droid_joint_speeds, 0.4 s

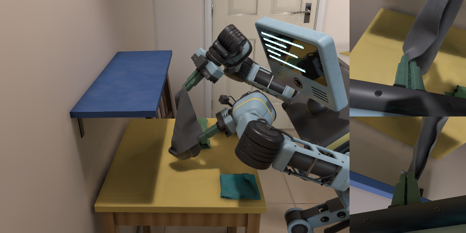R joints 153 13 -63 86 -113 109 25, 603 -50 308, 69 1 -73, -46 78 -42, 2. L joints 153 9 -92 113 56 -102 102, 554 -10 138, 84 10 -54, 8 -100 -6, 2. Torso joints 175. Base. Camera 563 1013 715, 7 -90 -44, -100 -6 -5

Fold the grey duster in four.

[0.00, 0.06, -0.03, 0.08, 0.07, 0.00, -0.37, 0.97, 0.00, 0.48, 0.17, 0.28, 0.16, 0.41, -0.67, 0.97, 0.000, 0.000, 0.000, 0.000]
